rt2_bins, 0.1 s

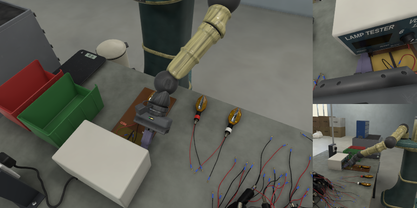R 625 291 40, 74 1 -67, 0 -100 -1, 0. Camera 855 501 663, -52 -33 -79, -49 87 -5

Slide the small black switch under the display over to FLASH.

0 129 124 127 128 128 128 255
